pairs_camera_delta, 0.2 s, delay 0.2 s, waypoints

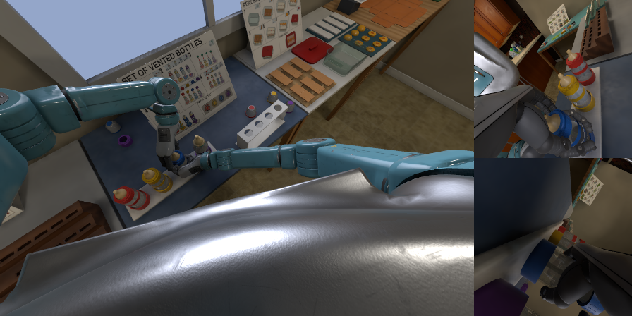R -245 7 638, -76 -42 49, -61 72 -33, 15, tips 15 26 123, 21 61 123, 5 50 123. L -218 -3 565, 0 42 91, 4 -90 42, 56, tips 15 -10 124, 21 -81 125, 4 -81 125. Base. Camera 645, 0 -42 -91

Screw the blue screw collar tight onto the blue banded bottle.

R: position x=+0 y=+1 z=+0 rotation rx=-0.6 ry=+0.1 rz=+0.6 grip=-15 thumb thumb_x=+2 thumb_y=+21 thumb_z=-5 index index_x=-1 index_y=-12 index_z=-4 middle middle_x=+0 middle_y=-3 middle_z=-1 | L: position x=+0 y=+0 z=+0 rotation rx=+0.0 ry=-15.7 rz=-33.9 grip=+5 thumb thumb_x=+0 thumb_y=+2 thumb_z=+0 index index_x=+0 index_y=-4 index_z=+0 middle middle_x=+0 middle_y=-5 middle_z=+0 | base forward=+0 left=+0 turn_left=+0.0
